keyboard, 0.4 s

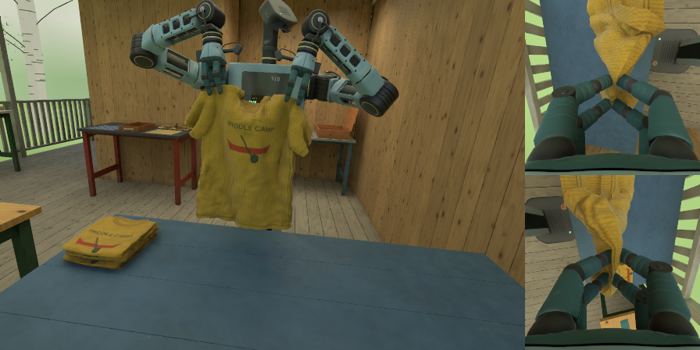R -143 10 897, 11 97 -22, -20 -20 -96, 0, tips 18 -2 130, 19 11 131, -19 2 130, -19 -10 132. L 93 24 867, -22 96 -18, 7 20 98, 0, tips 20 9 128, 19 -7 127, -19 -8 128, -19 6 127. Base. Camera 533, 2 29 96, 100 -6 0

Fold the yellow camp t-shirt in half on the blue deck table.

R> a1 w1 q2 L> d2 r7 w2 l3
